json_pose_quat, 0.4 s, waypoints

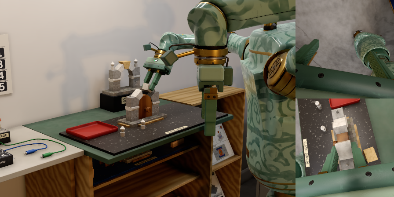R 504 -325 141, 38 45 -81, 77 -64 0, 29. L 320 440 229, 0 0 -100, 0 -100 0, 110. Base. Camera 378 1256 468, 8 -97 -23, -100 -8 0
{"right": {"position": [0.504, -0.325, 0.141], "rotation": [0.130, -0.860, -0.406, -0.281], "gripper": 0.029}, "left": {"position": [0.320, 0.440, 0.229], "rotation": [0.000, -1.000, 0.000, 0.000], "gripper": 0.110}, "base": [0.000, 0.000, 0.000]}

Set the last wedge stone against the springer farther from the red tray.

{"right": {"position": [0.504, -0.322, 0.131], "rotation": [0.134, -0.859, -0.405, -0.282], "gripper": 0.021}}
